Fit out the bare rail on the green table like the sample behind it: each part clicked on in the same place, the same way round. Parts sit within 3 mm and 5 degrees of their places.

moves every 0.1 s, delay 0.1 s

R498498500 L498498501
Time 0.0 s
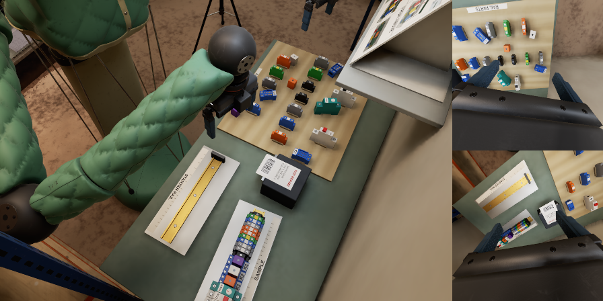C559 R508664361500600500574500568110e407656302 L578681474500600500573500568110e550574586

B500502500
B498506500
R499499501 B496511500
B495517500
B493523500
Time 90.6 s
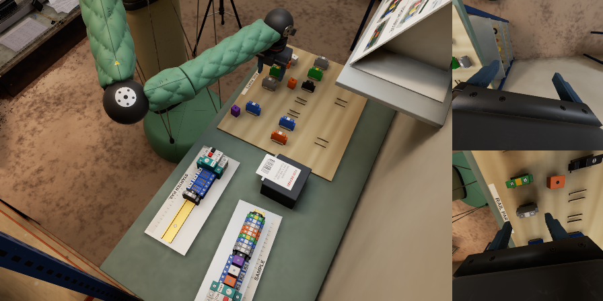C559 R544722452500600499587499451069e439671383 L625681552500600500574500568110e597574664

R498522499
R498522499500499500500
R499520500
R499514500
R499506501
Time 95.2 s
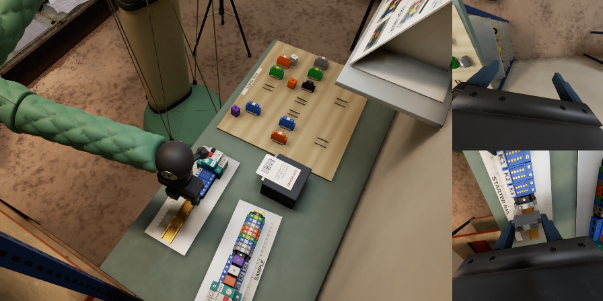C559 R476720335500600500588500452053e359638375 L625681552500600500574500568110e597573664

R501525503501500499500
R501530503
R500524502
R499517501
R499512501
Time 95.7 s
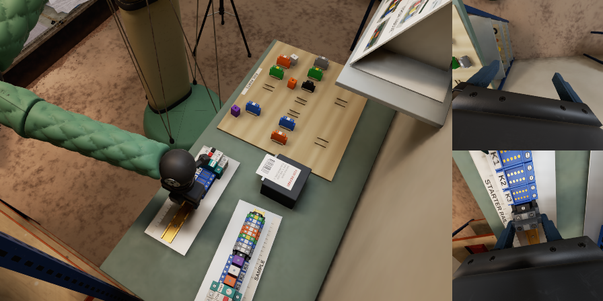C559 R477731336500600501588500453053e361643376 L625681552500600500574500568110e597574664

R499511501
R500513501
R500516501
R500517501
R499508501
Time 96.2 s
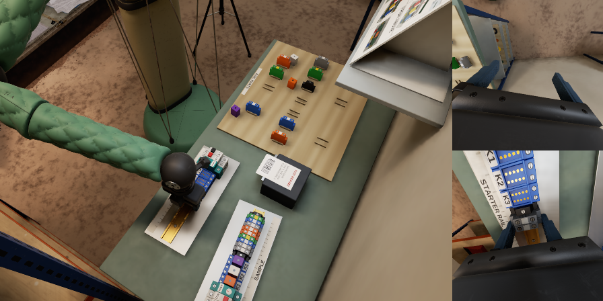C559 R477735336500600500588500452053e363645376 L625681553500600500574500568110e598575664

R499498501
R499496501
hold
hold
hold
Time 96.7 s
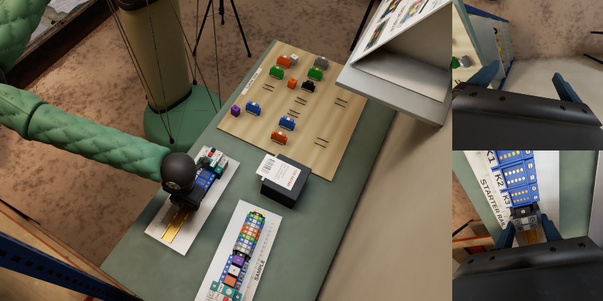C559 R477735336500600501588500452053e361644376 L626681551499600500574500568110e597574664

R500496501500500500510
R500496501500500500507
hold
hold
R499496501
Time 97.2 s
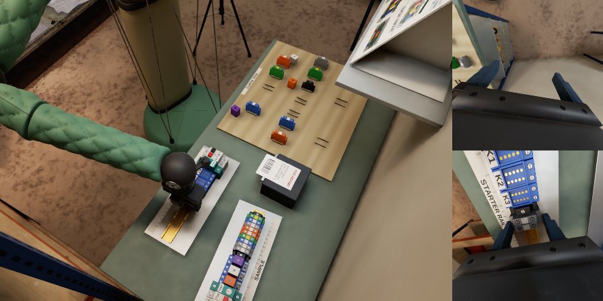C559 R477734336500600500588500452060e362644376 L625681552500600500574500568110e597573664

R500484502e503493497
R501470504
R506463512
R512465523500500500503
R519478534
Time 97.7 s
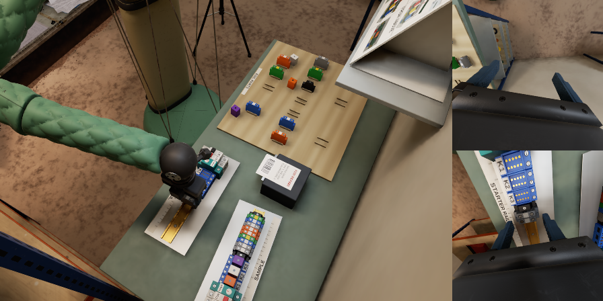C559 R479723339500600500588500453060e360639375 L625681552500600500574500568110e597574664

R524491541
R526498546
R526499545
R526499545
R526499545500501499500
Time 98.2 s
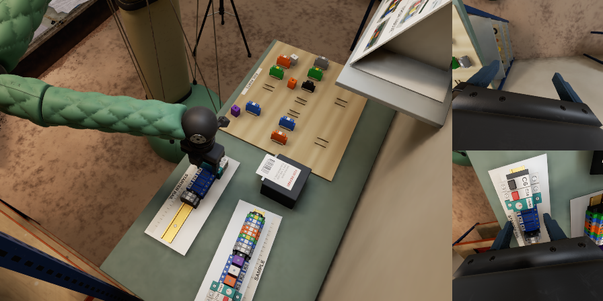C559 R491718360500600500588500452063e367642373 L625681552499600500574500568110e597574664

R525499545e528510495
R525499545500500500503e531511495
R526498546
R525499546501500500500
R525499545
